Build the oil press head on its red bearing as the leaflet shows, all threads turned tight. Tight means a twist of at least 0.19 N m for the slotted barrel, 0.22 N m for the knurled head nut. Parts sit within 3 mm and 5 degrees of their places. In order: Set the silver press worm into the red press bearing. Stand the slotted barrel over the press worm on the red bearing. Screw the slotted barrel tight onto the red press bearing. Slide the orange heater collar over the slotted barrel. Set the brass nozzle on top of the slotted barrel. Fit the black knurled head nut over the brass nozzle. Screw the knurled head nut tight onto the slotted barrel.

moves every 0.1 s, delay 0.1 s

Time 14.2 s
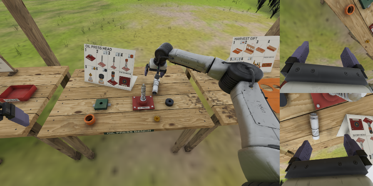C547 R523615397481595524402481497094e593571332 L407576283502599511583492556094e388542200 E462547

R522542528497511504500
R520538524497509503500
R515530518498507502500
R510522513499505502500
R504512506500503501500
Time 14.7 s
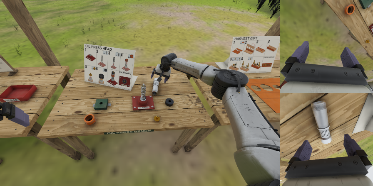C547 R535635411479595522405475519094e588580333 L407576283502599511583492556094e388542200 E462547

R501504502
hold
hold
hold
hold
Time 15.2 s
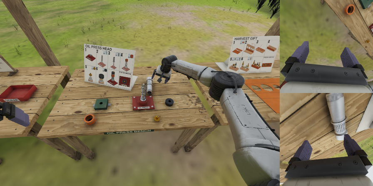C547 R536638413479595523406474521094e587581333 L407576283502599511583492556094e388542200 E462547

hold
hold
B500501501
B500501510
B500500521
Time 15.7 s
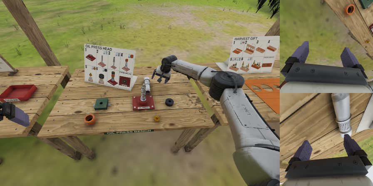C547 R536638413479595523406474521094e588581333 L407576283502599511583492556094e388542200 E462547

B501500524
B501500515
hold
hold
hold
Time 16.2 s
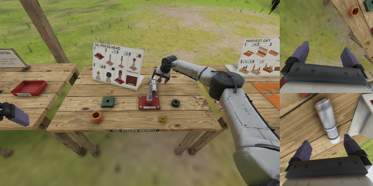C547 R536638413479595523406474521094e588581333 L407575283502599511583492556094e389542199 E462547

hold
hold
hold
hold
R495500502500495500500
